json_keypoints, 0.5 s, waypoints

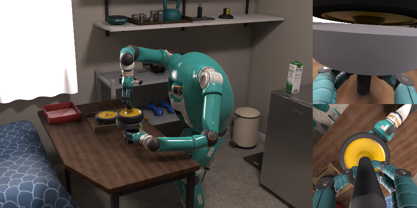R 501 125 244, -2 1 -100, 64 77 0, 22, tips 0 -20 144, 12 21 146, -12 17 146. L 497 133 73, 11 -99 -9, -99 -11 1, 25, tips 0 22 145, 12 -20 146, -12 -21 146. Base. Camera 1175 1773 893, -43 -84 -35, -89 45 1
{"right": {"points": [503.3, 124.1, 364.0, 487.9, 109.0, 244.1, 514.7, 141.4, 243.9], "thumb": [0.0, -20.2, 144.4], "index": [11.5, 20.8, 146.3], "middle": [-11.5, 17.0, 145.7]}, "left": {"points": [484.3, 252.2, 84.1, 475.0, 131.0, 73.3, 519.9, 136.0, 72.8], "thumb": [0.0, 21.8, 144.8], "index": [11.5, -20.5, 146.2], "middle": [-11.5, -20.6, 146.0]}, "base": [0.0, 0.0, 0.000]}

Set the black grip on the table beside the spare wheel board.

{"right": {"points": [501.4, 120.8, 376.5, 490.1, 112.5, 256.5, 509.0, 131.6, 256.4], "thumb": [0.0, -6.0, 139.2], "index": [11.5, 5.8, 141.3], "middle": [-11.5, 9.9, 143.6]}, "left": {"points": [484.3, 252.2, 83.7, 482.2, 131.7, 72.5, 512.6, 135.1, 72.2], "thumb": [0.0, -1.9, 134.5], "index": [11.5, 0.4, 137.7], "middle": [-11.5, -0.9, 138.1]}}
